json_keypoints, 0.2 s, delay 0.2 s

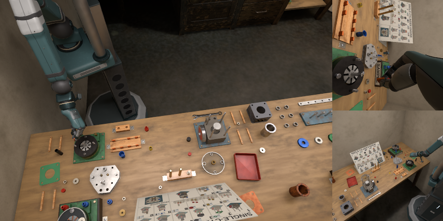R 211 507 171, 54 29 -79, -37 93 8, 0, tips 16 39 124, 17 53 126, 6 45 63. Base. Camera 10 1005 1014, -23 -43 -87, -88 48 -1
{"arm": {"points": [146.7, 473.0, 266.0, 215.2, 498.2, 170.2, 207.8, 516.7, 171.9], "thumb": [15.7, 38.9, 124.5], "index": [17.4, 53.4, 125.7], "middle": [6.2, 44.6, 62.7]}, "base": [0.0, 0.0, 0.000]}

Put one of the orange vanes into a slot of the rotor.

{"arm": {"points": [146.6, 473.2, 265.7, 215.3, 498.4, 170.1, 207.9, 516.9, 171.7], "thumb": [18.1, 51.8, 120.2], "index": [18.5, 40.9, 120.3], "middle": [6.2, 44.6, 62.5]}, "base": [24.5, 0.3, 0.027]}
